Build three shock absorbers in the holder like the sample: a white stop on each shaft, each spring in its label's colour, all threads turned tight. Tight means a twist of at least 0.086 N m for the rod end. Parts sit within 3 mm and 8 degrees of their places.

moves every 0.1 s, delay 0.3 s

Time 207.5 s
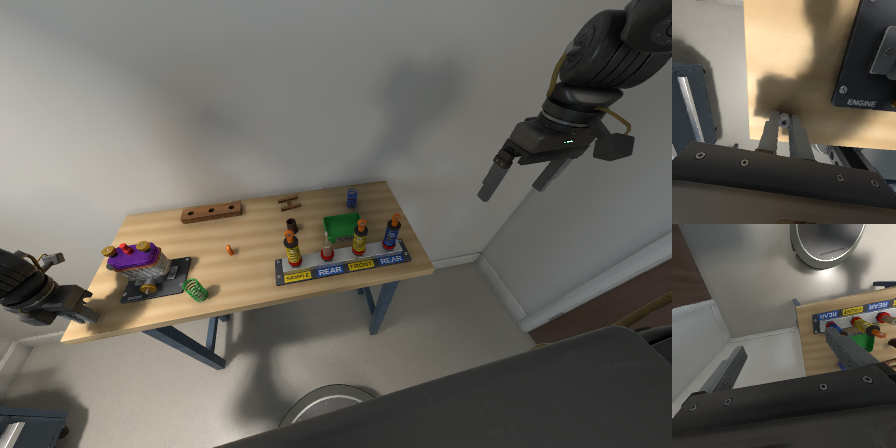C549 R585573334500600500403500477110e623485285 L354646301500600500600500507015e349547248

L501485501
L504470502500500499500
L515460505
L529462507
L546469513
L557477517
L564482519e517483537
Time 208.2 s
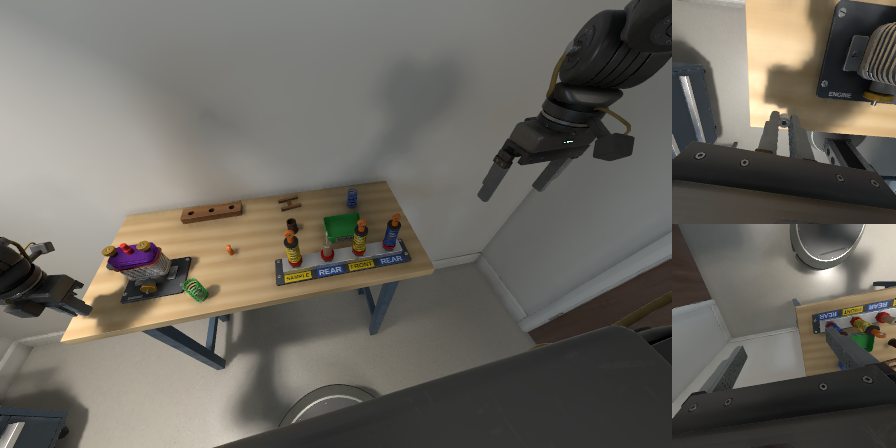C549 R585573334500600500403500477110e623485285 L358635302501600500600499507015e349543246

L565483519e522475540
L563483518
L564482518
L564482518
L564483518e536481542
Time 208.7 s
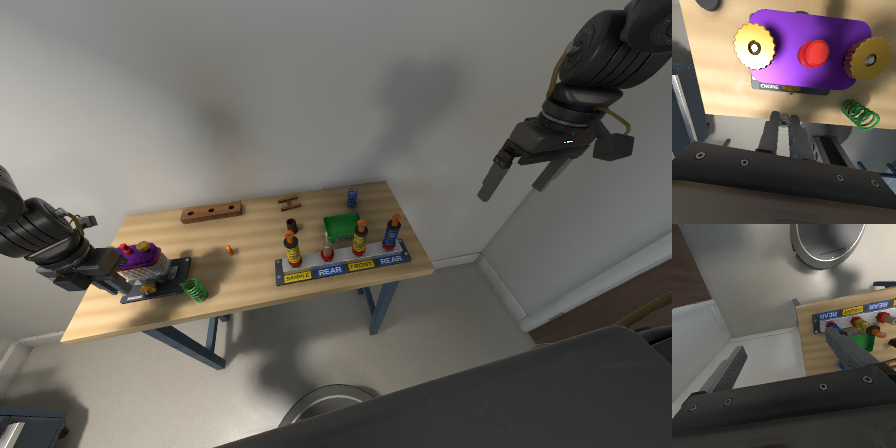C549 R585573334500600500403500477110e623484285 L386624310500600500600500507015e355534260

L564483518e544473541
L564482518e547473538
L564482518e548480535
L565482519
L563482518
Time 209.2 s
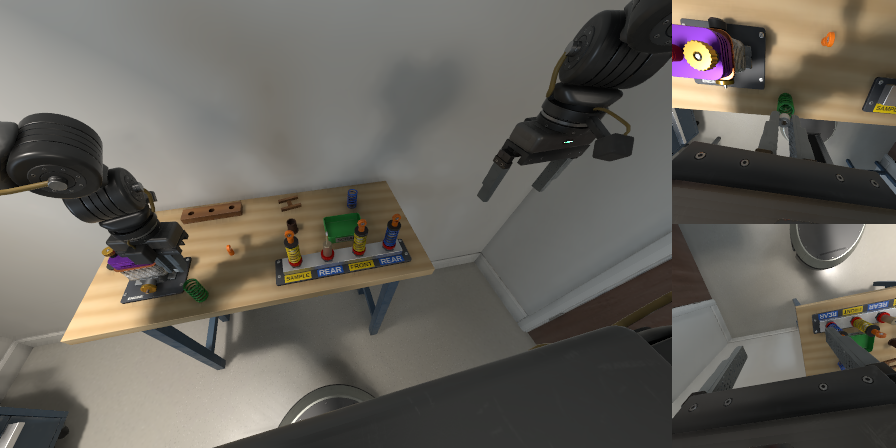C549 R585573334500600500403500477110e623484285 L418615319500600500600500507015e372525281

L563482518
L563482518
L564483518
L564483518e560489517
L564482519
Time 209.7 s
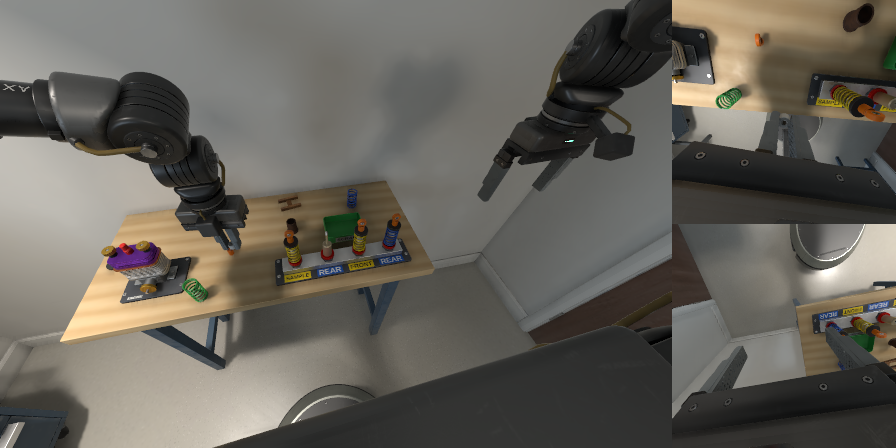C549 R585573334500600500403500477110e623484285 L449606328500600500600500507015e397517297

L563482518e564487507
L561484517e565487501
L555490516e561492499
L546500513
L531517509
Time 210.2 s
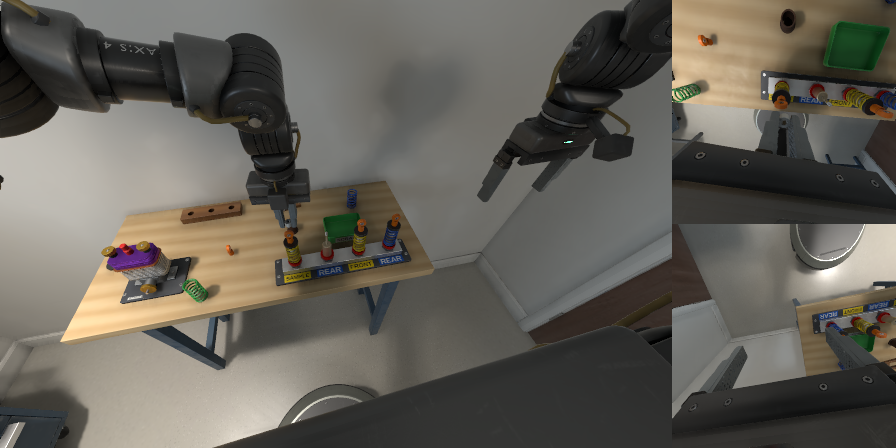C549 R585573334500600500403500477110e622485285 L480598337500600499600500507015e427512305

L516531505
L505534502
L500528501
L499516500
L500506499
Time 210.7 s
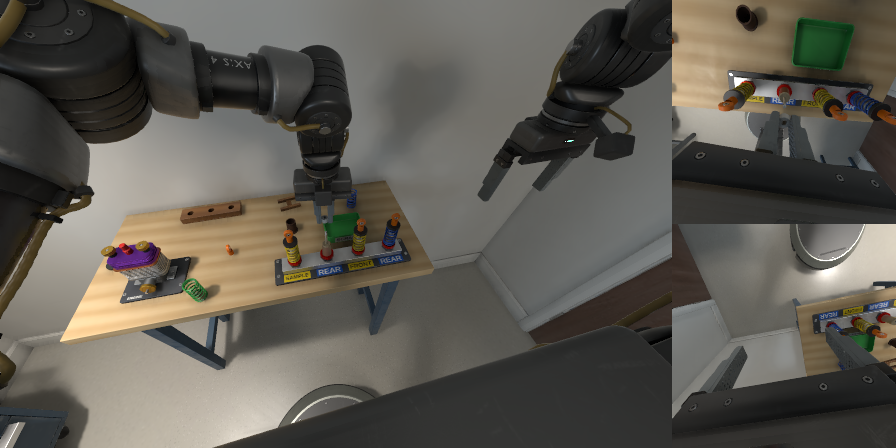C549 R585573334500600500403500477110e622484285 L497604342500600499600500507015e448514306

hold
hold
hold
L499512500500501500500
L499523500
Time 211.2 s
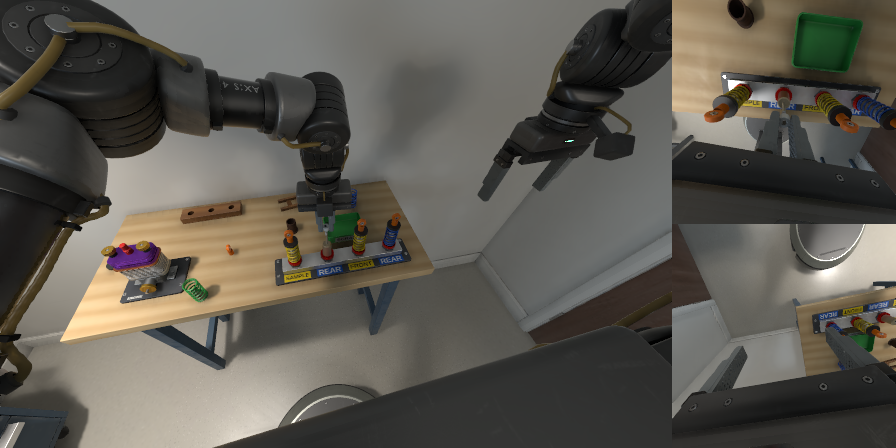C549 R585573334500600500403500477110e622484285 L498609342500600500600500507015e448519308

L500530499
L500527500
L500522500
L499516500500500501512
L499509500
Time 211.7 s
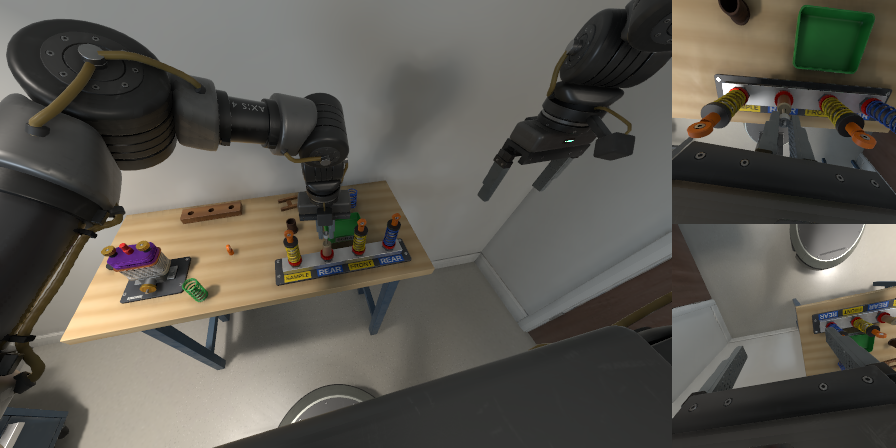C549 R585573334500600500403500477110e622484285 L498618342500600500600500506015e449524310

hold
hold
hold
hold
L500485500501500499500
L500470500
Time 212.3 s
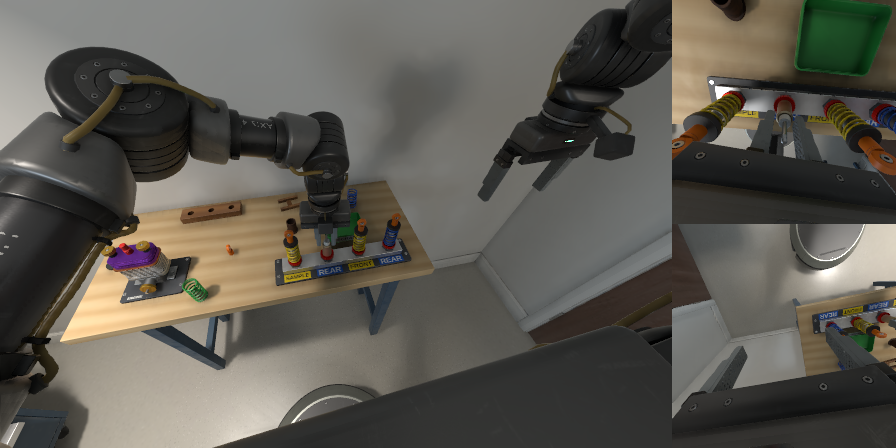C549 R585573334500600500403500477110e622484285 L497624342499600499600501506027e450529311

L498454499
L494449497
L482455495
L468469492
L452485488
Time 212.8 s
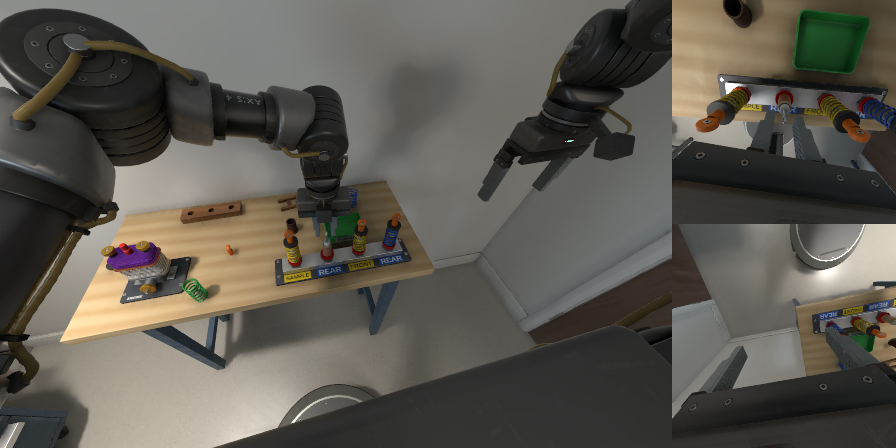C549 R585573334500600500403500477110e622484285 L497611342500600501600500506027e448522309

L441494487
L434499485
L435500484
L435500483
L435500483
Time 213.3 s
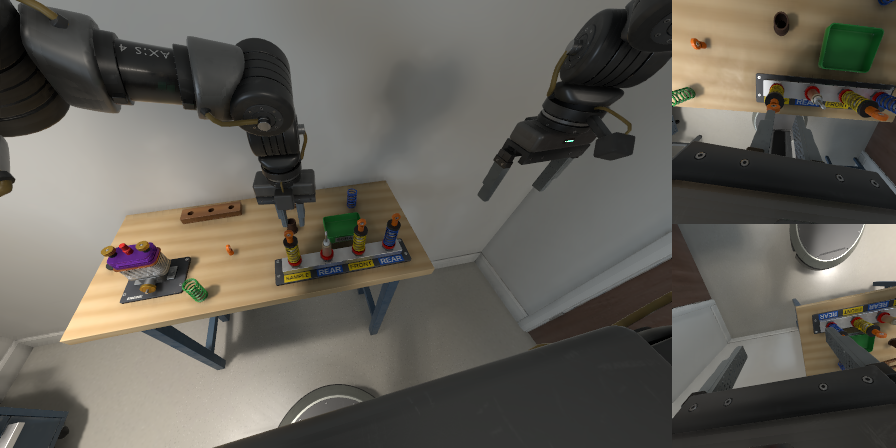C549 R585573334500600500403500477110e623485285 L477600337500600501600500506027e430512305

L435500484e445496474
L437500485e450497472
L444499486e457499473
L452500487e464501475
L463499491
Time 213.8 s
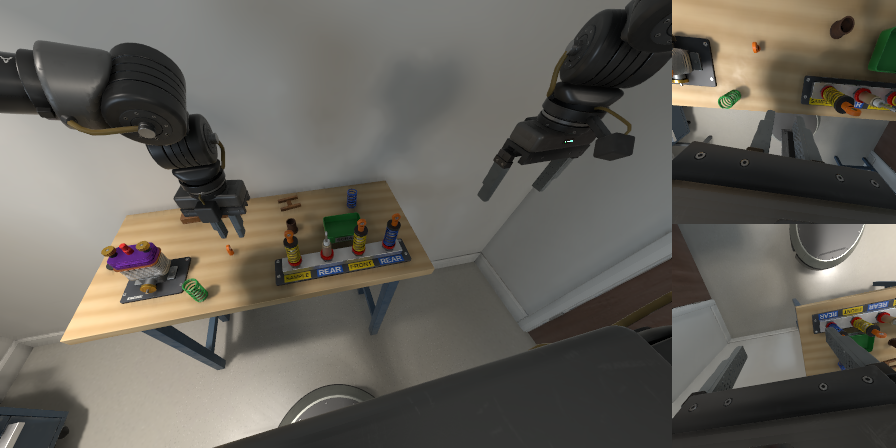C549 R585573334500600500403500477110e623485285 L445600329501600501600499506027e400511295

L473499494
L485500496
L494500498
L499500500
hold
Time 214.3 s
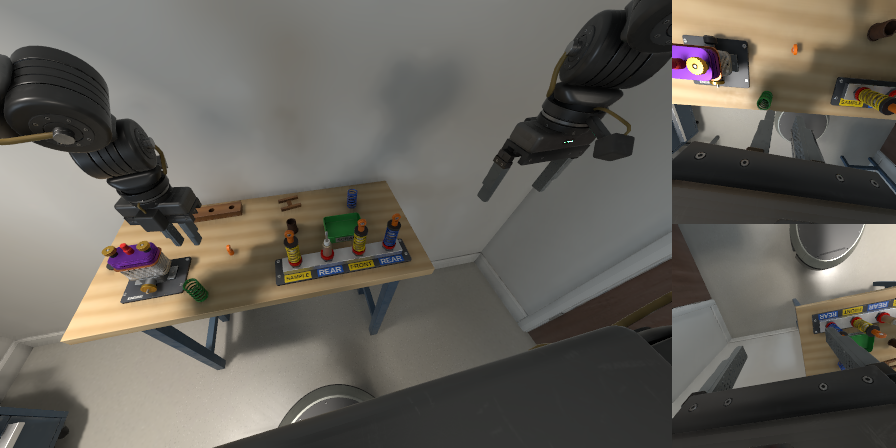C549 R585573334500600500403500477110e623485285 L425600325501600500600499506027e383511284

hold
hold
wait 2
R501499501501500501500
R502498501502500502500
R503497502503499503500
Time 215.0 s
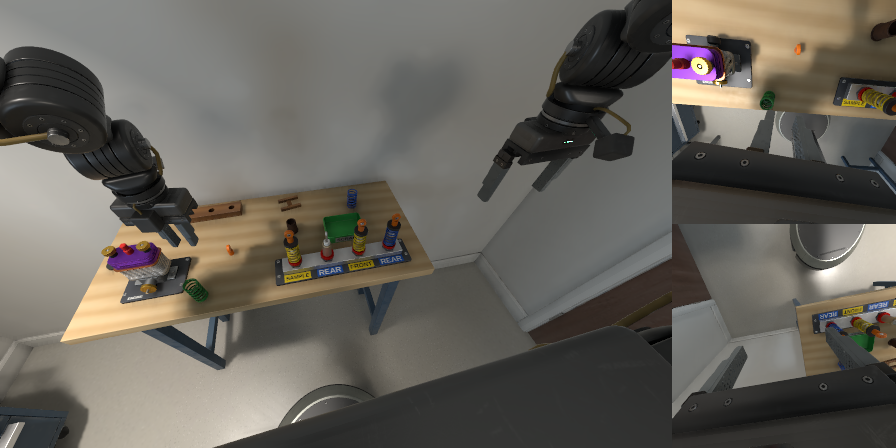C549 R585573334500600500403500477110e623485285 L424600324500600500600500506027e382511283

R504496502504499504500e510503489
R505495503505499505500e512504486
R506494504506499506500e515507483
R506493505507499506500e518511482
R506493506508498507500e520513481
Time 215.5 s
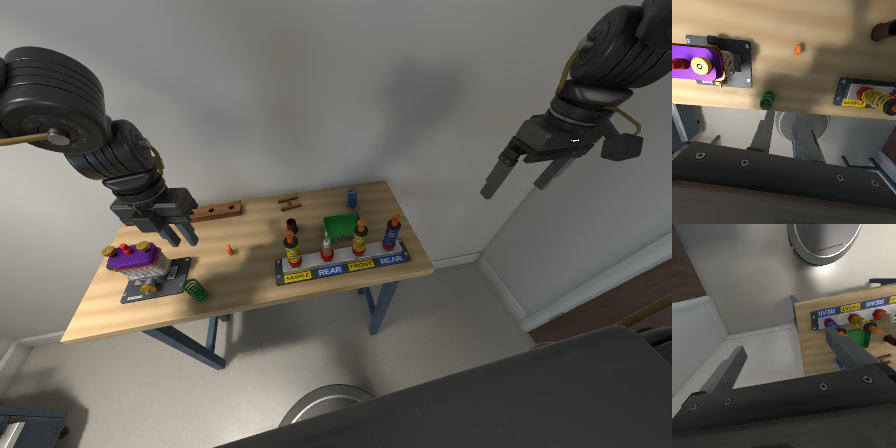C549 R586572335496600504403497476110e626486282 L424600324500600500600500506027e382511283

R506492506509497508500e522516480
R505492507510497509500e523519478
R504492508511497510500e524523478
R503491509512496510500e525526479
R502491510513495511500e526530480
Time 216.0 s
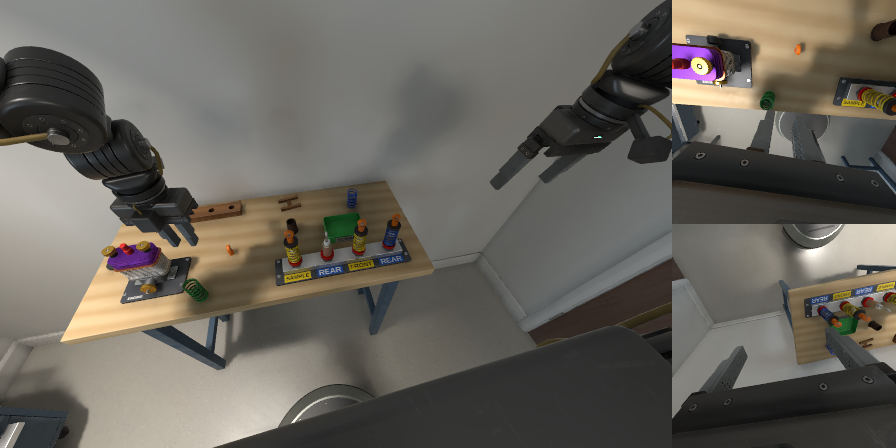C549 R589569337484598516405489472110e635491273 L424600324500600500600500506027e382511283

R500491510514494511500e525534482
R499492511514494511500e524538485
R498494511514493511500e521540490
R498498512513492510500e520543495
R497503512512491509500e518545500
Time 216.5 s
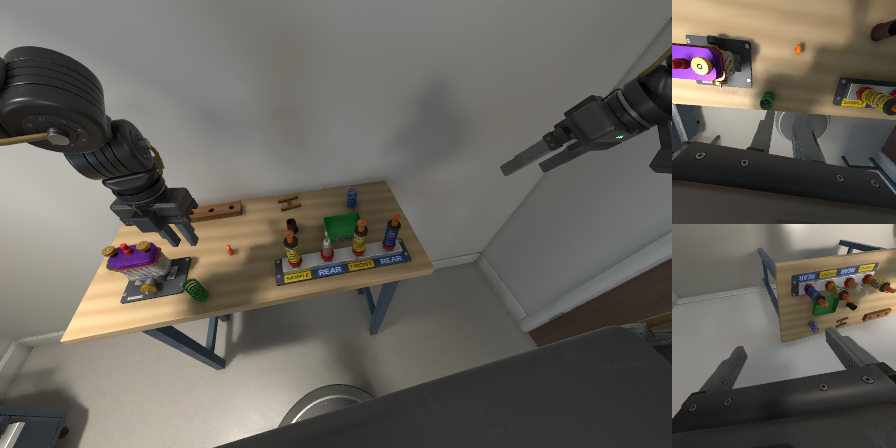C549 R591565342465588533410479462110e647505263 L424600324500600500600500506027e382511283

R496510512510490508500e515547507
R493516511508488507500e511547513
R489522510507485505500e507547520
R484526510506483503500e503545527
R477528510506481501500e499539533
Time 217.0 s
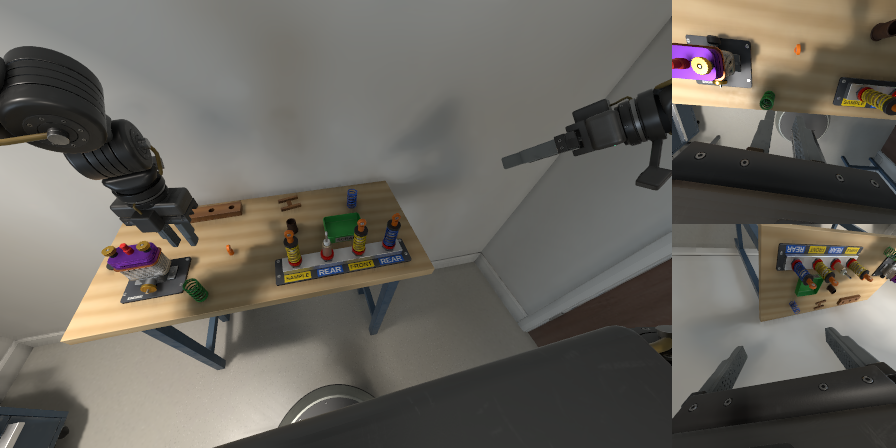C549 R590565347446572544421474444110e656526262 L424600324500600500600500506027e382511283

R472528510506479500500e495532537
R467526509507478499500e490527540
R464523508507477497500e487524543
R462520507508476496500e483514546 Le500501500
R461515506509474494500e479504547
